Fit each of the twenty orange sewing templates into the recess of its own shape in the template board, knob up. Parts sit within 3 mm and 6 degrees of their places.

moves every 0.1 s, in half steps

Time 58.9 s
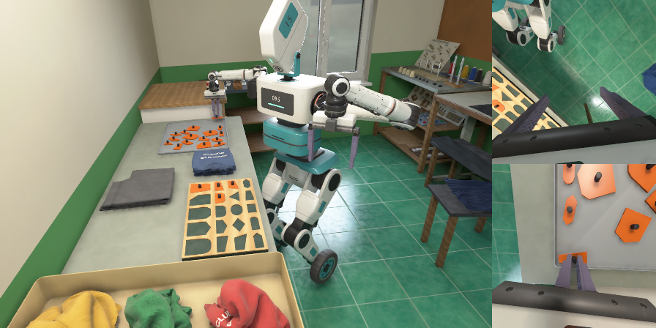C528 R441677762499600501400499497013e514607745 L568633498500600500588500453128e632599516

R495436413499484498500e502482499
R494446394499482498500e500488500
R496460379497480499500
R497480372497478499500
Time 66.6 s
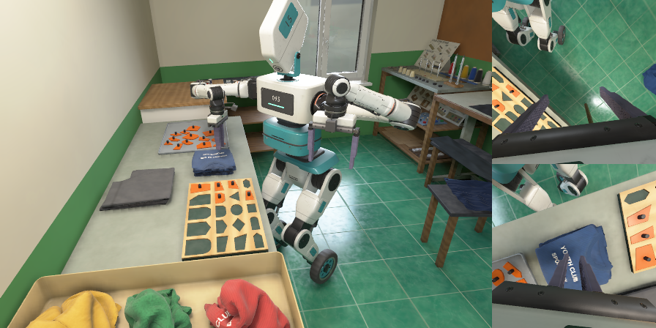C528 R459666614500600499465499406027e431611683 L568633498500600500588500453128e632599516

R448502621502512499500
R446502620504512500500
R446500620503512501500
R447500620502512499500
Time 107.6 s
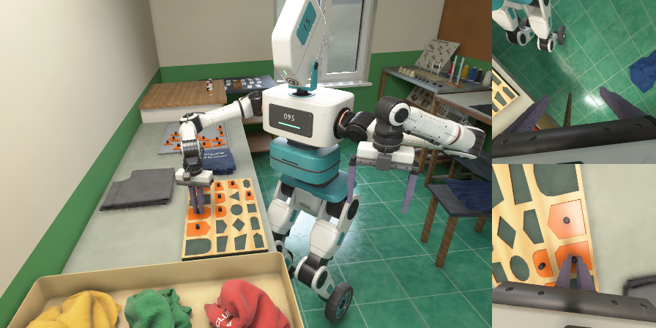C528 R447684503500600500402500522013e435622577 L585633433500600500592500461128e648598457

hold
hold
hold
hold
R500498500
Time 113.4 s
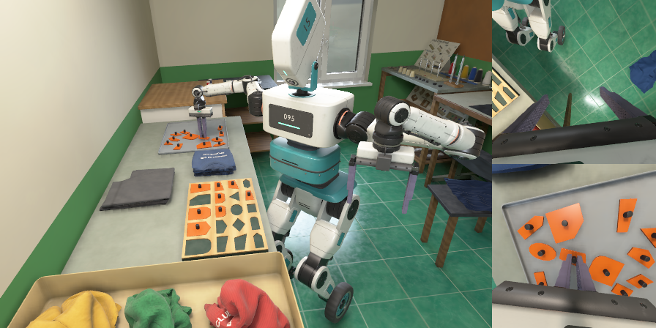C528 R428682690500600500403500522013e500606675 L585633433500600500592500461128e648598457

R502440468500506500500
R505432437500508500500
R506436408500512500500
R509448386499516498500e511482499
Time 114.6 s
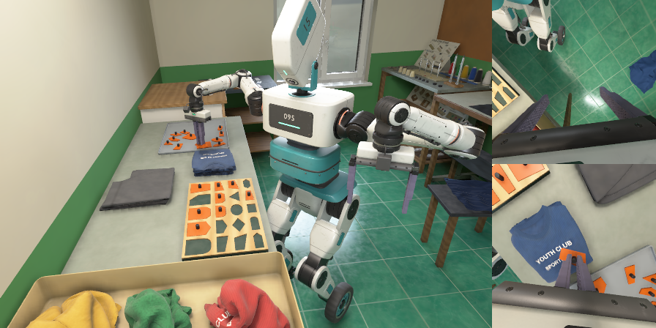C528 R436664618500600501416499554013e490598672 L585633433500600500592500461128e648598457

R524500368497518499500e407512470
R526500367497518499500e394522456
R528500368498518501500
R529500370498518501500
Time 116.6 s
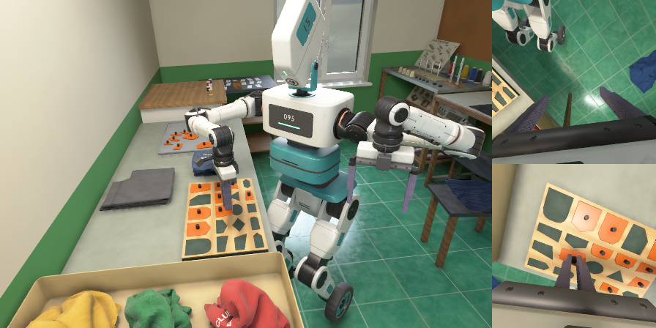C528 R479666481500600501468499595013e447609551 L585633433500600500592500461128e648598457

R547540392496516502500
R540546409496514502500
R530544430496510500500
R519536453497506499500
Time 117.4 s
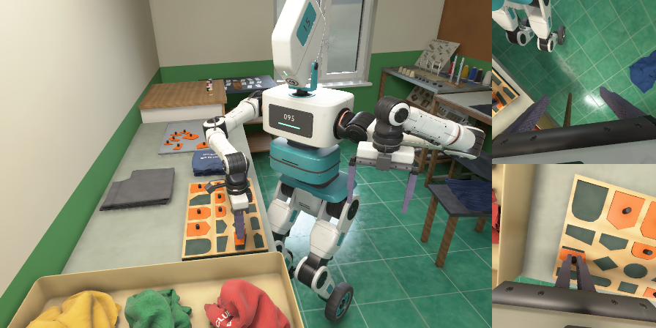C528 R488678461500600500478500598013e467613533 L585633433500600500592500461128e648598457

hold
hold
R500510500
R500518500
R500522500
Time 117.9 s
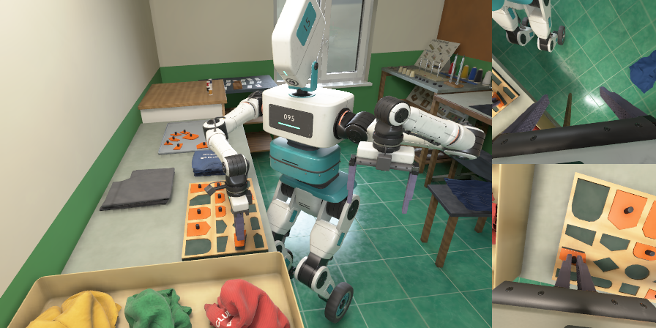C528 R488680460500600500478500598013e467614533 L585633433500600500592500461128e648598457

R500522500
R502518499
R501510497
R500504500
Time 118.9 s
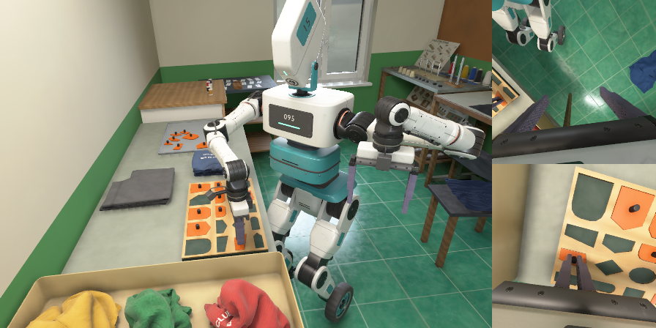C528 R488684460500600500478500598016e467616533 L585633433500600500592500461128e648598457

hold
hold
hold
R500494500
R500484500
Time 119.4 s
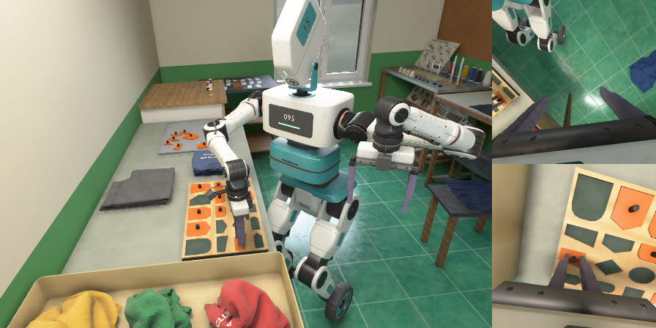C528 R488683460500600500478500598027e467616533 L585633433500600500592500461128e648598457

R500470500
R500454500
R500442500
R500436500
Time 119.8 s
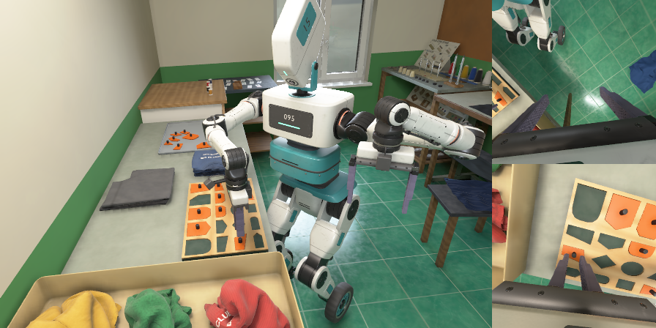C528 R488673460500600500478501598027e466611533 L585633433500600500592500461128e648598457

R500436500
R500438500
R500448500
R500464500
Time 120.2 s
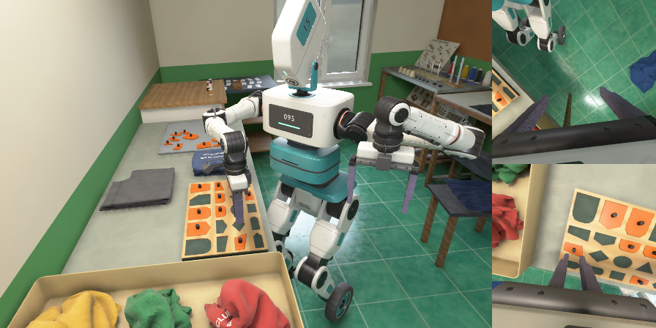C528 R488660460500600500478501598027e467604532 L585633433500600500592500461128e648598457

R500480500
hold
hold
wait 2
B499500500
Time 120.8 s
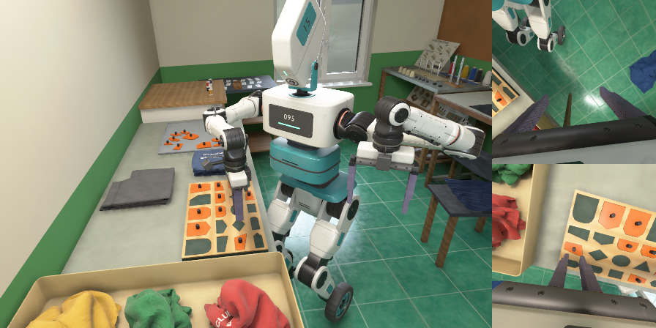C528 R488659460500600500478500598027e468603532 L585633433500600500592500461128e648598457

B491500500
B477500500
B461500500
B450500500
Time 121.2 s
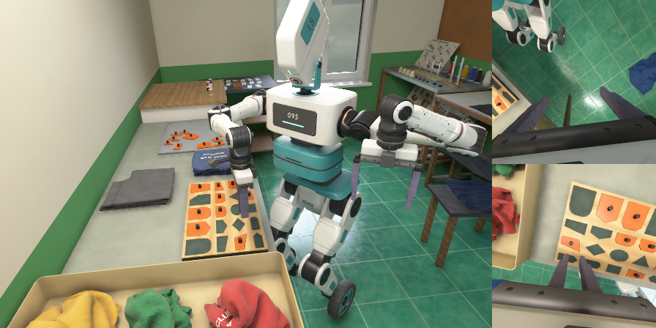C528 R494659467501600500478500598027e474603539 L590633440500600500592500461128e654598464

B446500500
B449500500
B458500500
B471500500
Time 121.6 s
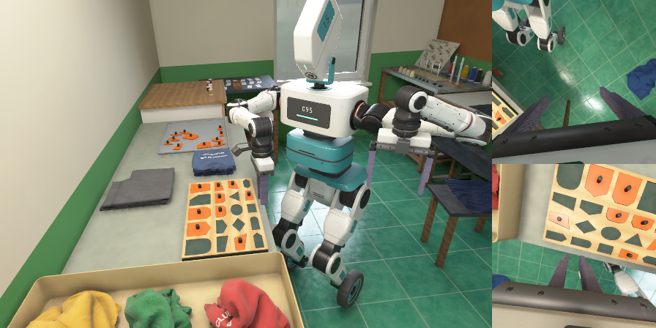C528 R510659483500600499478501598027e489603554 L606633456500600500592500461128e669598480

B487500500
hold
hold
hold
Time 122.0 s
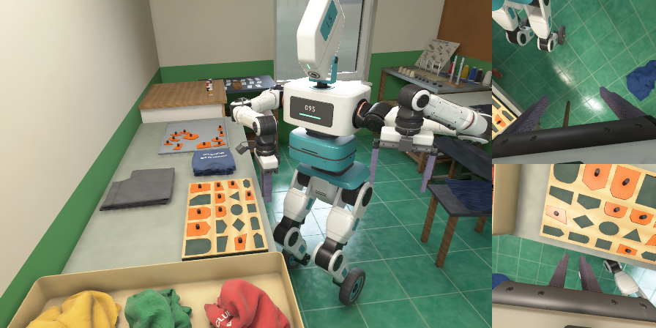C528 R511659485500600500478500598027e491603557 L608633458500600500592500461128e671599482

hold
hold
hold
R494508514
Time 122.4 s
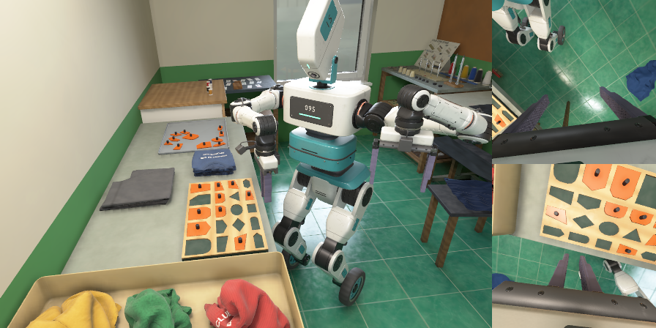C528 R511659485500600500478500598027e491603557 L608633458500600500592500461128e671598482

R486518531
R473528558
R466530584
R456524606
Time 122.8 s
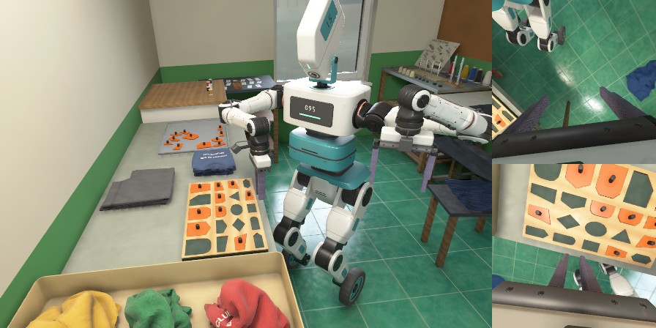C528 R505665500500600499478501598027e478607567 L608633458500600500592500461128e671599482

R451516618
R451508622
R452502624
R453500626
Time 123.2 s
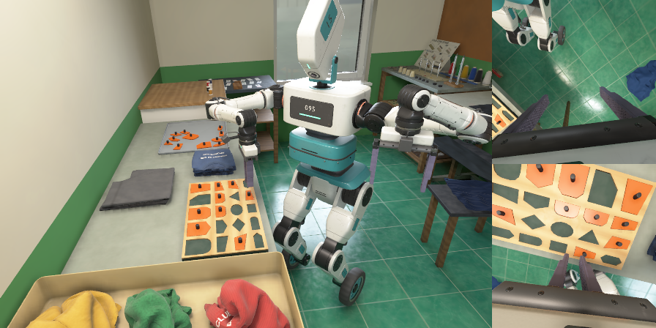C528 R495666527500600498478501598027e462610590 L608633458500600500592500461128e671599482

R453498626
R453498626
R455500627
R455500627
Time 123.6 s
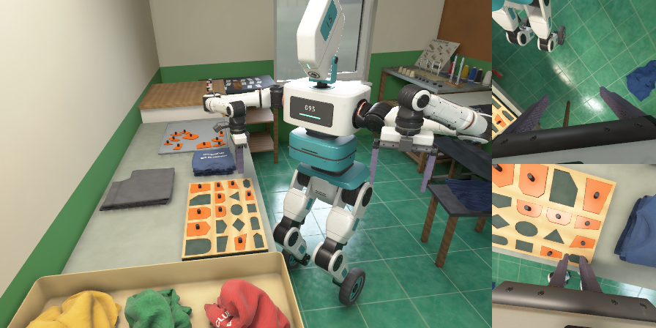C528 R485666554500600499478501598027e455611618 L608633458500600500592500461128e671599482

R455500627
R455500627
R457500626
R457498626
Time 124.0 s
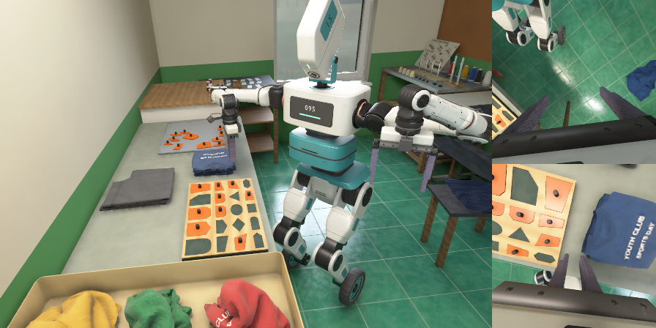C528 R476666581500600499478501598027e460610651 L608633458500600500592500461128e671599482

R458498628
R461500629
R463500628503500501500
R462500626e609484600
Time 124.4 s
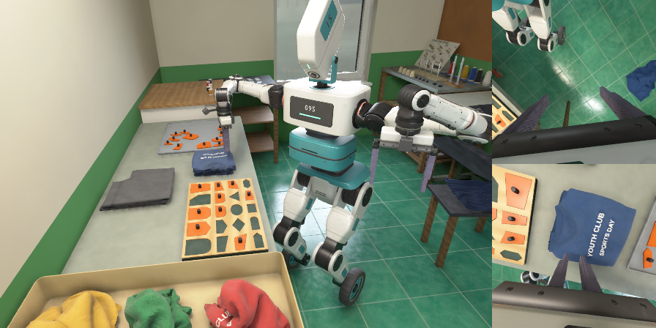C528 R468666609500600499478501598027e480606680 L608633458500600500592500461128e671598482

R462500626e611492581
R464500627e606496561
R465500629
R465498629
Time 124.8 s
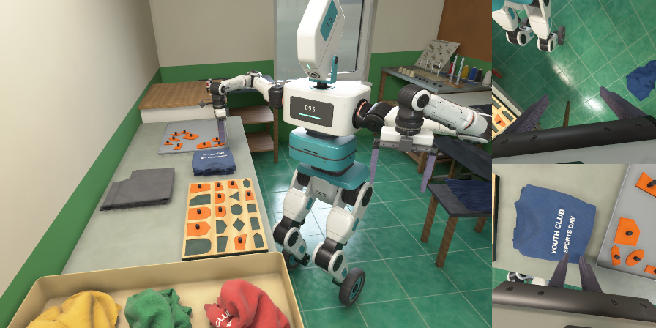C528 R460666637500600499478501598027e504604695 L608633458500600500592500461128e671598482

R465500629
R465508629e564500517
R467518628e547504510
R469530622e535508507
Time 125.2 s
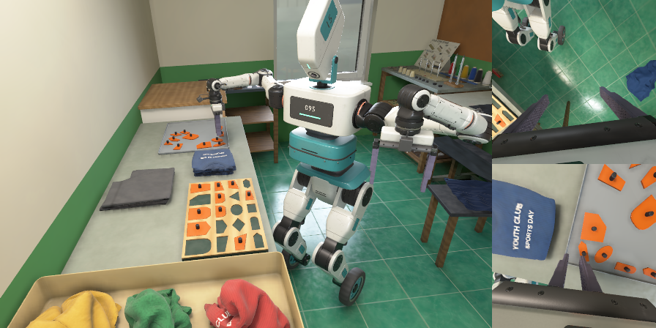C528 R453669664500600499478501598027e519604699 L608633458500600500592500461128e671598482

R473540613e524504504
R477546594e507506501
R483544573e503512501
R485534547
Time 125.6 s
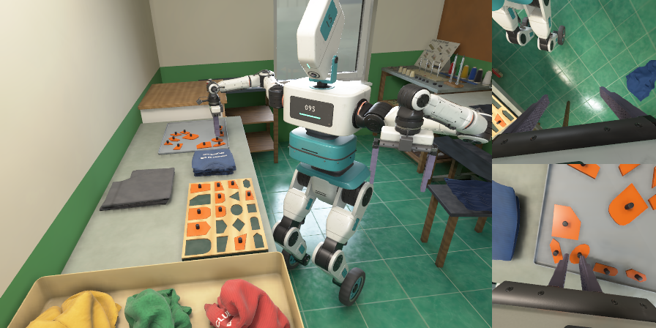C528 R449678683501600499478501598027e522605699 L608633458500600500592500461128e671598482

R492524529
R495510512
hold
hold
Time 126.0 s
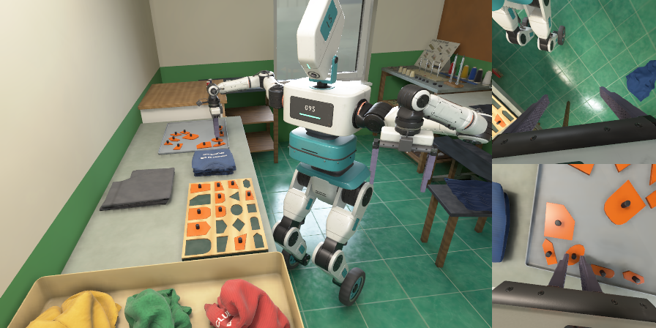C528 R448680686500600500478500598027e522606699 L608633458500600500592500461128e671598482

hold
R500500500
R500502500
R500510500
R500516500
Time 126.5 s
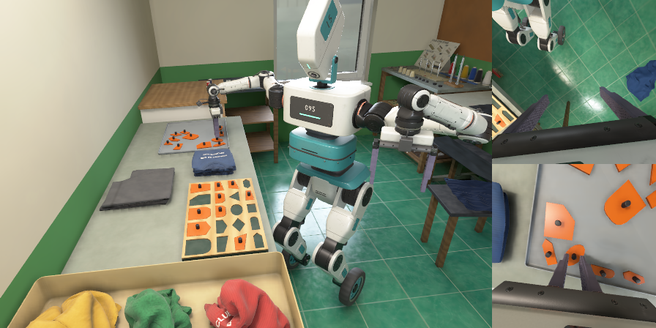C528 R448681686500600500478500598027e522606699 L608633458500600500592500461128e671598482

R498520501
R497520499
R499516498
R500510500500500500480
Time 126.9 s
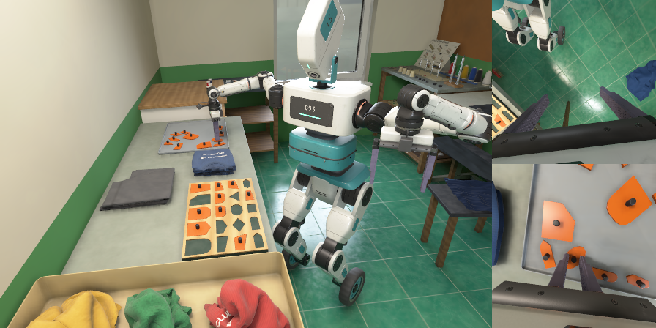C528 R448685686500600500478500598027e521607699 L608633458500600500592500461128e671598482

R500504500
hold
hold
hold
hold
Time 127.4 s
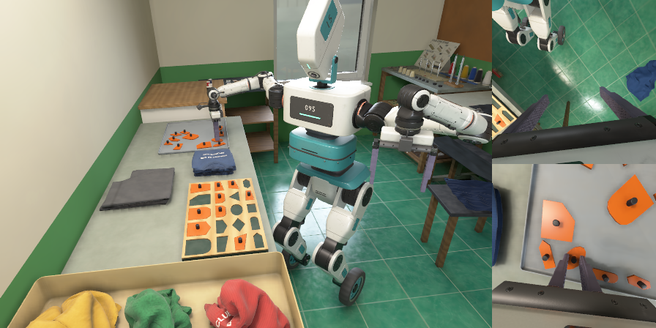C528 R448686686500600500478500598027e521607699 L608633458500600500592500461128e671598482

hold
hold
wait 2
R500498500
R500488500
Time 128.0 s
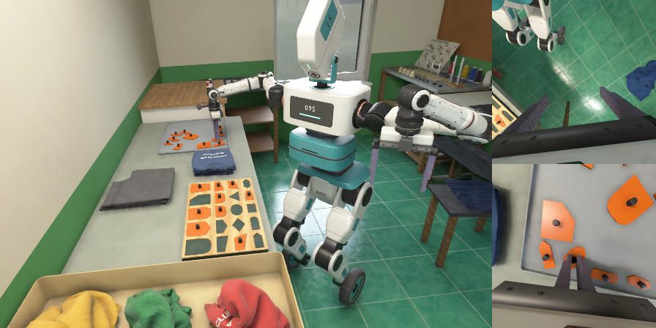C528 R448686686500600500478500598013e521607699 L608633458500600500592500461128e671598482

R501474497
R504456485500502500500e507494501
R506440468500506500500e504490500
R512434438500510500500e495488498
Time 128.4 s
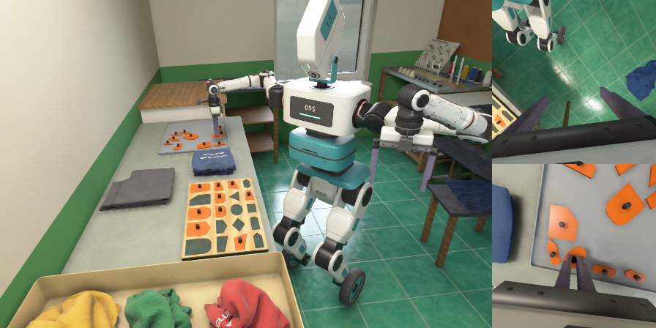C528 R449677682499600500480500598013e522605699 L608633458500600500592500461128e671598482

R518436411499514498500e487488497
R521446389499518498500e476494496
R526462376499522498500
R525480370499522498500
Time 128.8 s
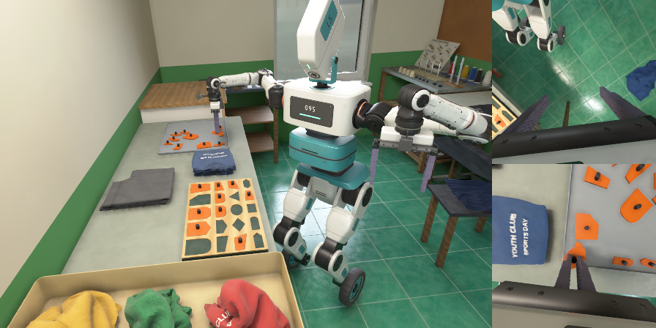C528 R453665660499600501493499600013e517603698 L608633458500600500592500461128e671598482

R527494369499522498500
R525500370497522499500e424506477
R527502369497522499500e409512465
R526502367497522499500e398510452
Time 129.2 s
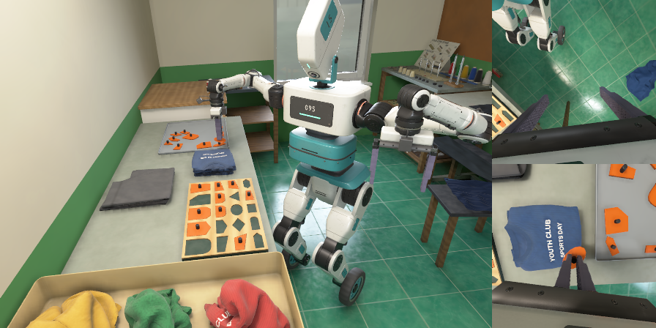C528 R459664631500600501510499600013e500603693 L608633458500600500592500461128e671598482

R527502369499522498500e391510438
R525500370497524499500e390516422
R525500370498524501500
R525500370498522501500
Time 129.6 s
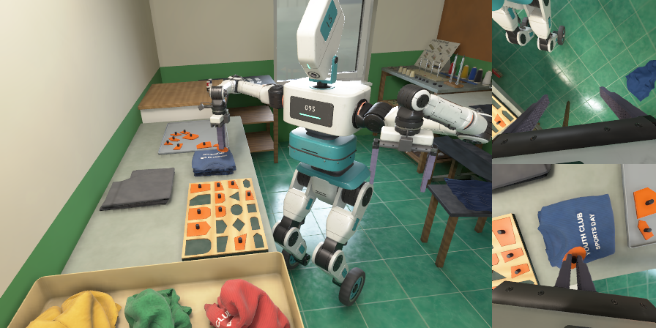C528 R464664603500600501527499596013e476607676 L608633458500600500592500461128e671598482

R528500370497522499500
R526500371497522499500
R525500370498522501500
R527500369500522500500e453508356
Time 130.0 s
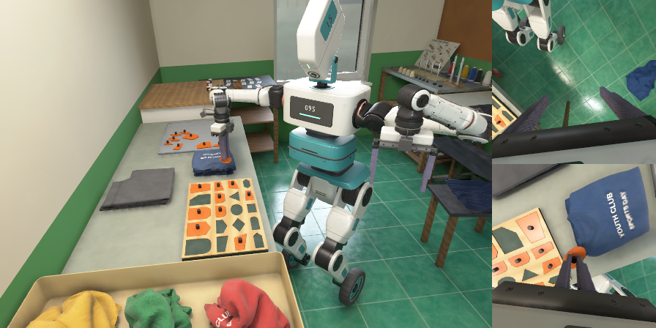C528 R470664575500600500542500591013e459612647 L608633458500600500592500461128e671598482

R527500369500522500500
R525500370498522501500
R526502371496522502500
R526508371496522502500
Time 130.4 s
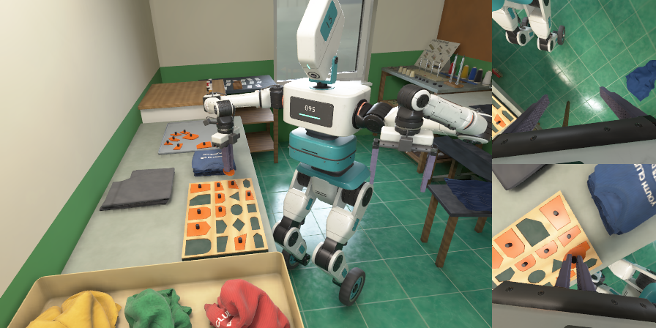C528 R475664546500600501557499582013e455612616 L608633458500600500592500461128e671598482

R525516370498522501500
R523528375498522501500
R521538385496520502500
R516544405496516500500
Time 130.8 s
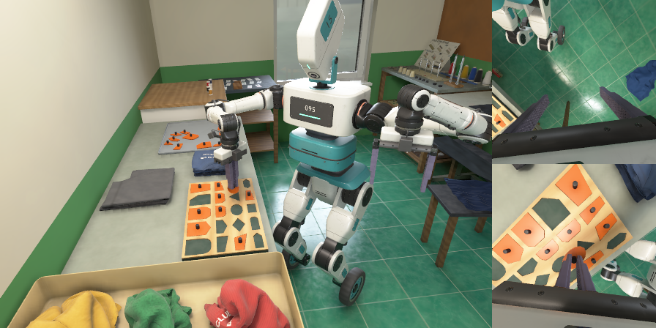C528 R481670520500600501569499572013e462614590 L608633458500600500592500461128e671598482

R513544427497512499500
R507536452498508501500
R501526470496506502500
R498514487
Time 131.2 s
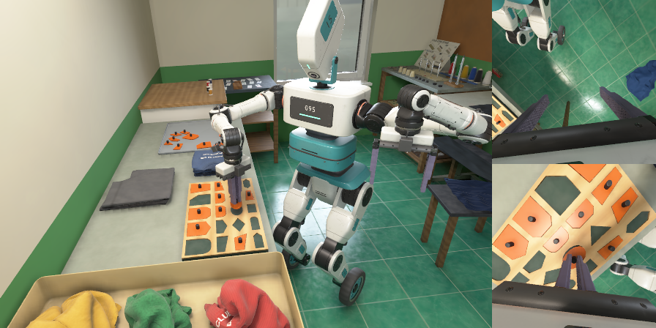C528 R483677508500600500574500567013e467617581 L608633458500600500592500461128e671598482

R498506496
R500502500
hold
hold
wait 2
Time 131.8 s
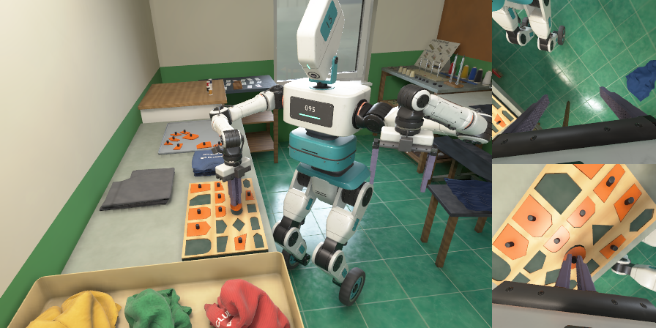C528 R483678507500600500574500567013e467617581 L608633458500600500592500461128e671599482

R500510500
R502520499500502500500
R502524499
R502522499
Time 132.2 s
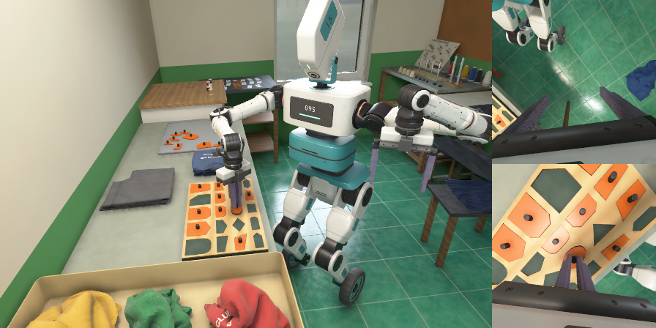C528 R483682507500600500575500566013e468619581 L608633458500600500592500461128e671599482

R501518502
R500512500
hold
R500502500
hold
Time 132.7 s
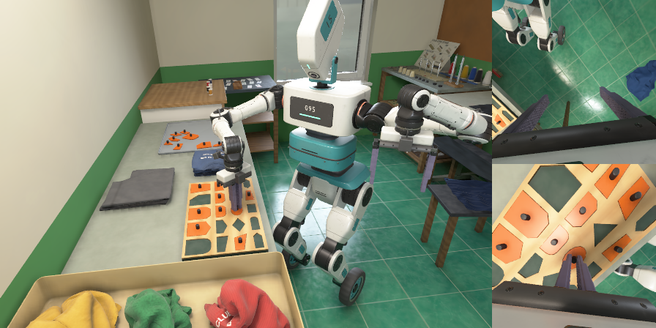C528 R483684507500600500575500566013e468620581 L608633458500600500592500461128e671599482

hold
R500502500500500500514
hold
hold
hold
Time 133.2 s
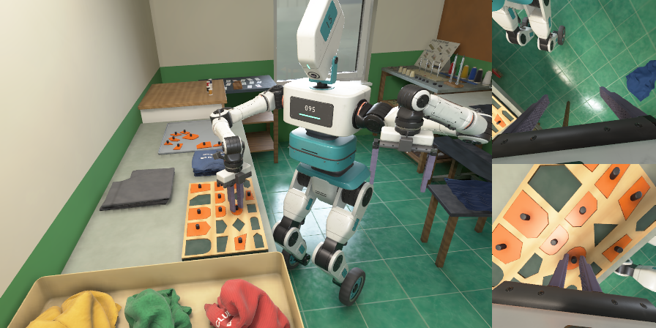C528 R483685507500600500575500566027e468620581 L608633458500600500592500461128e671599482

R498492501
R498480501
R495464512500498500500
R491448531502496499500
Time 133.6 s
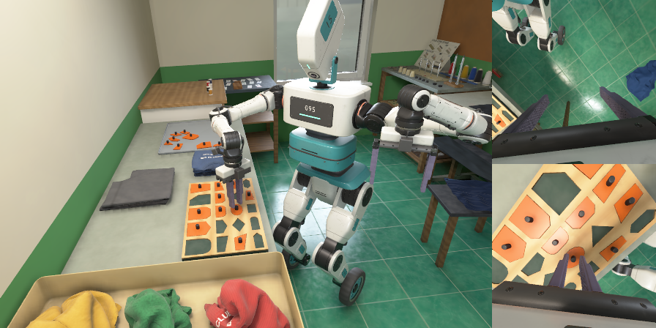C528 R482679509500600500574500567027e467618582 L608633458500600500592500461128e671599482

R484440557502492499500
R474440582500488500500
R466452604500484500500
R461468615502482499500
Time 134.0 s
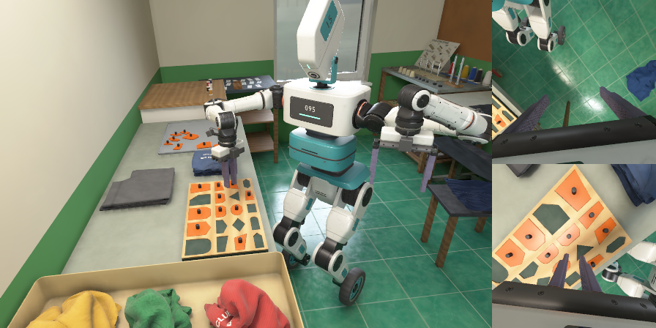C528 R476667528500600499567501574027e459614597 L608633458500600500592500461128e671599482

R461484620502482499500
R462496621502482499500
R462500621502482499500
R462500621504482498500
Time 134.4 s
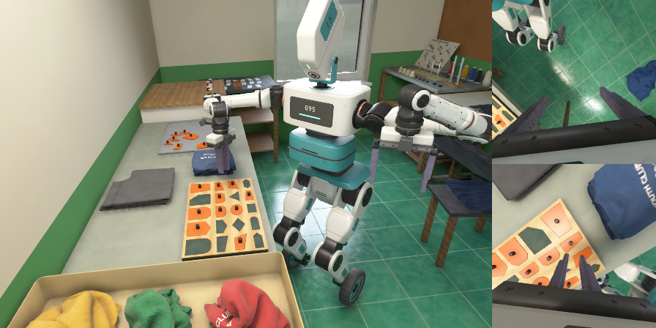C528 R468666554500600499557501582027e455613624 L608633458500600500592500461128e671599482

R460502622504482498500e514488624
R459502621502482499500
R461500620502482499500
R464500621502482499500
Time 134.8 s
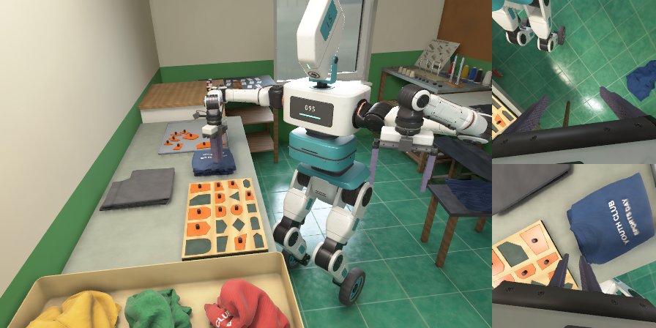C528 R460666580500600499545500589027e460611652 L608633458500600500592500461128e671599482

R462500621503482501500
R461500620503482501500
R460500618502482499500
R461500620500482500500
